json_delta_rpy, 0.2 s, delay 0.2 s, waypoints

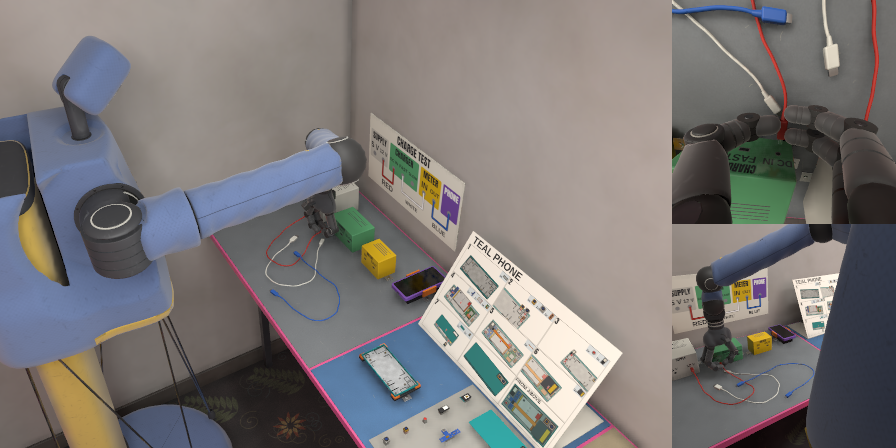R 728 224 34, -4 1 -100, -24 97 2, 4, tips 0 -15 158, 15 10 159, -15 12 160. Camera 68 -1416 1447, 31 72 -62, 92 -40 0

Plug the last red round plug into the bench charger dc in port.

{"arm": {"position": {"x": 8.3, "y": 1.1, "z": -0.3}, "rotation": {"roll": 0.0, "pitch": 0.0, "yaw": -0.4}, "grip": 0.00, "thumb": {"thumb_x": 0.0, "thumb_y": 14.8, "thumb_z": -9.2}, "index": {"index_x": 0.0, "index_y": -11.0, "index_z": -6.2}, "middle": {"middle_x": 0.0, "middle_y": -13.0, "middle_z": -7.0}}}
